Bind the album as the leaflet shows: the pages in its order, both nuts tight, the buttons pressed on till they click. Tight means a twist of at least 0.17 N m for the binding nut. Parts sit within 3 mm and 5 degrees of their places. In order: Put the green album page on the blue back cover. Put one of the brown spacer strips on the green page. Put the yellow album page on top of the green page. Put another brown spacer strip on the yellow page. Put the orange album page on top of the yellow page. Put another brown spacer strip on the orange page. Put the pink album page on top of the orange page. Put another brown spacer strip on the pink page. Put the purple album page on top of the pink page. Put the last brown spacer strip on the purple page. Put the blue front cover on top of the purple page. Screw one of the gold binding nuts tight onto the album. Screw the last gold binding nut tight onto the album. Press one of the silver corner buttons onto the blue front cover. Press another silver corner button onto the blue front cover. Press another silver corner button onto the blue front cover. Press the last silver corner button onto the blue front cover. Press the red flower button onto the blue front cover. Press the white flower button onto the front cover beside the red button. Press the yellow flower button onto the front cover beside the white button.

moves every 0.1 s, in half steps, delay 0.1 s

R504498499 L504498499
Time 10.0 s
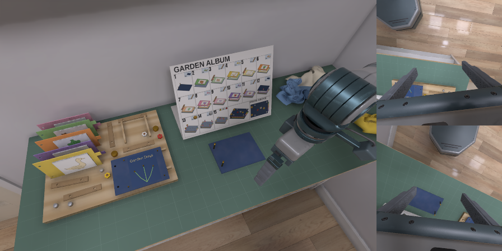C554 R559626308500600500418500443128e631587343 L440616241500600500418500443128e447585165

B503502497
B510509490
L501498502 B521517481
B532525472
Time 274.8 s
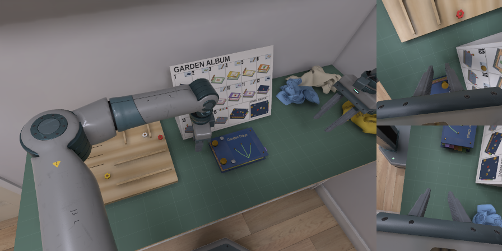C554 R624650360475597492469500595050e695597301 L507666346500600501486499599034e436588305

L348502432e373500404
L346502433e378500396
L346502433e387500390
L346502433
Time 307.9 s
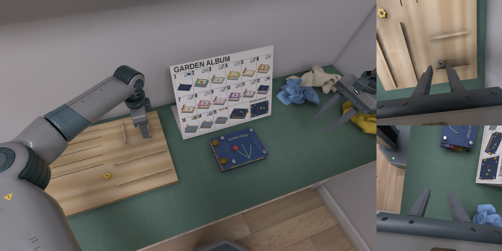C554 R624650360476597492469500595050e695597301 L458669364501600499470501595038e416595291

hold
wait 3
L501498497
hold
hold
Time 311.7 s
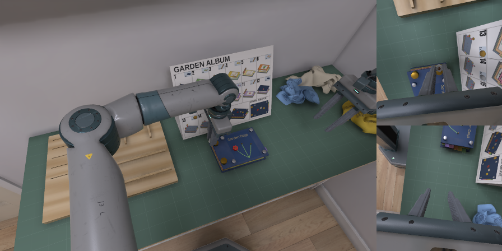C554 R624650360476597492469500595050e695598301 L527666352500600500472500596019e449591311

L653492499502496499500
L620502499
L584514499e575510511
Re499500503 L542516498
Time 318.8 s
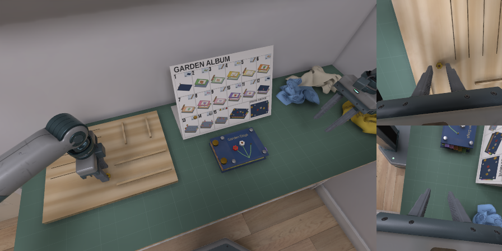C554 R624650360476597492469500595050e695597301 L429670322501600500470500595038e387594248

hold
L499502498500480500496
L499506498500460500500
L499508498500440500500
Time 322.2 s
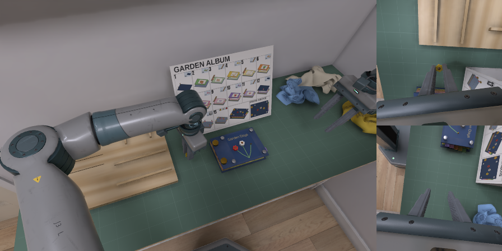C554 R624650360476597492469500595050e695598301 L505667339500600500452500588019e427593299

Re497502503 L656490530501516497500e639500567
L655492533501516497500e642502559
Re498510505 L655492533502516499500e647502551
L655488533502516499500e655500543
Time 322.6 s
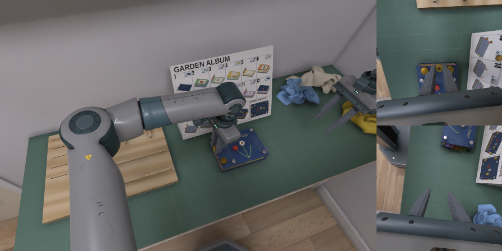C554 R624650360476597492469500595050e695597301 L531666345500600499460501592019e449593311

L655490531502514499500e658500534
L647490529502514499500
L617502524504510499500
L579514516504508499500
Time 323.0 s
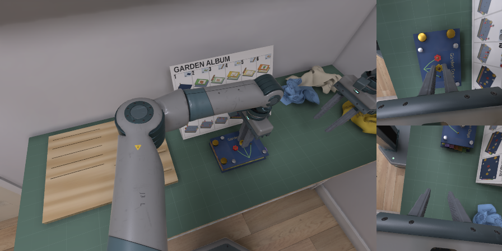C554 R624650360476597492469500595050e695598301 L556665350500600499468501595019e474592318

L540516508
L514510503
hold
hold
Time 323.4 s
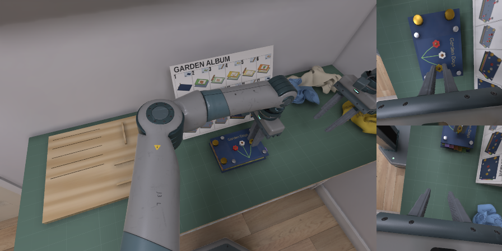C554 R624650360476597492469500595050e694598301 L563667352500600500470500595019e485594318

hold
L499500498
L499504498
L500508500
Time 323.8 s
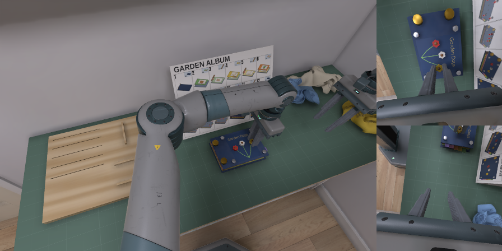C554 R624650360475597492469500595050e695598301 L563667352500600500470500595019e485594318

L500510500
L499512498
L499512498
L499514496
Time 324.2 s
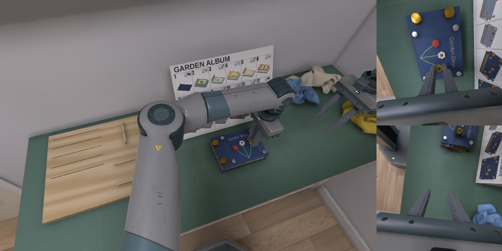C554 R624650360476597492469500595050e695598301 L564669352500600500470500595019e485596318

L499512496
L499512496
L499512498
L499514498
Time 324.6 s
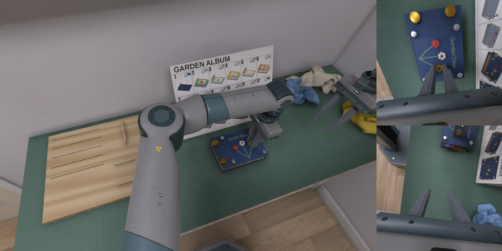C554 R624650360476597492469500595050e695598301 L563672352500600500470500595019e485597318

L499498498
hold
hold
hold
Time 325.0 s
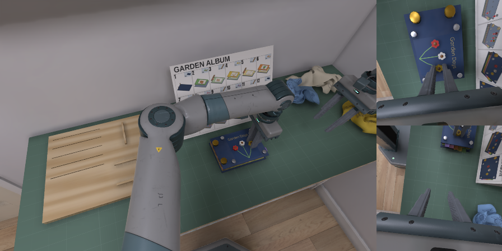C554 R624650360476597492469500595050e695598301 L563672352500600500470500595019e485597318

hold
hold
hold
L499498498500500500515
L499498498500500500509
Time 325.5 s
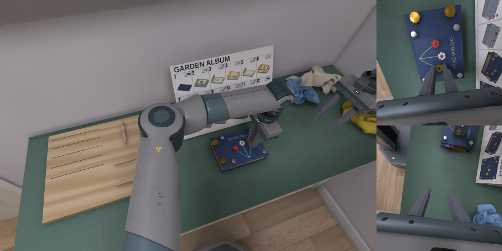C554 R624650360476597492469500595050e695598301 L563672352500600500470500595021e485597318

hold
hold
L499484496
L499458496
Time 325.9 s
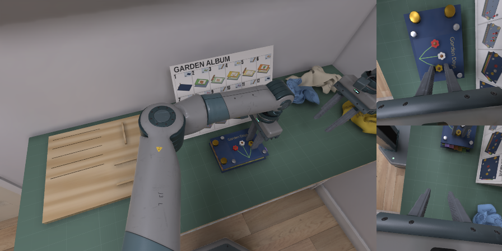C554 R624650360476597492469500595050e695598301 L564672352500600500470500595028e485597318

L487430490
L465414473
L439410455
L419412442e411444488
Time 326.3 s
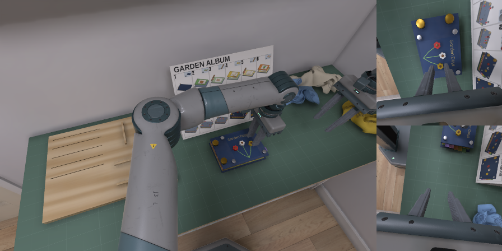C554 R624650360475597492469500595050e695598301 L561661350500600500470500595028e483593318

L409418435498500501540
L407424434498500501540
L418434440498500501538
L435448451
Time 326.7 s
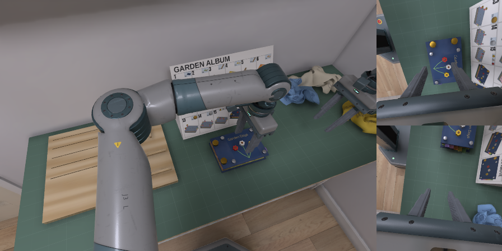C554 R624650360475597492469500595050e695598301 L547648340500600501470500595080e467584316

L456464466
hold
L490492491
hold
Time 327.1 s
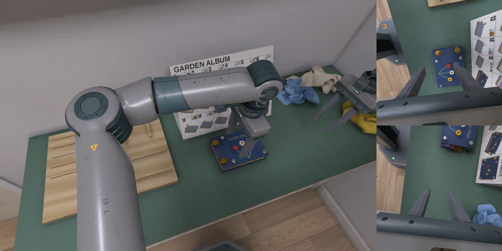C554 R624650360475597492469500595050e695598301 L540643335500600500470500595081e458580313

hold
hold
hold
hold
L497498497
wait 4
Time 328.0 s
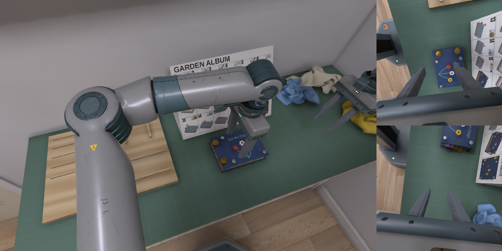C554 R624650360476597492469500595050e695598301 L540642335500600500470500595081e458580313

hold
hold
hold
hold
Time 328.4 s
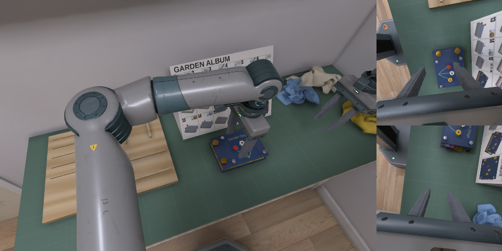C554 R624650360476597492469500595050e695598301 L540642335500600500470500595081e458580313

hold
hold
hold
hold
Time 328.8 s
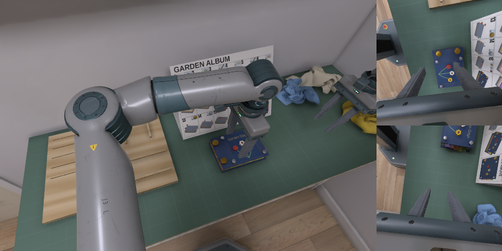C554 R624650360476597492469500595050e695598301 L540642335500600500470500595081e458580313

done
